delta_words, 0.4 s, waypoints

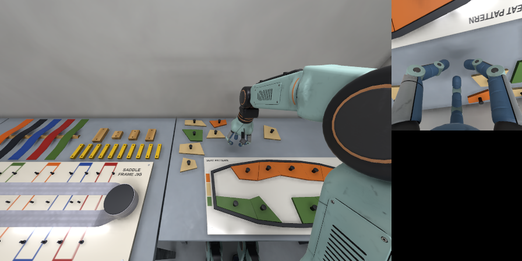R 197 494 405, 0 100 4, -74 -3 67, 31, tips 0 -24 147, 20 12 147, -20 12 147. Base. Head 0 46. Camera 562, 0 72 70, 100 0 0

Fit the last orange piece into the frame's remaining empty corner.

R left 27 down 1 away 107 tipaway 2 ccw 39 tipright 2 open 1t500500500i500500500m500500500 B500500500
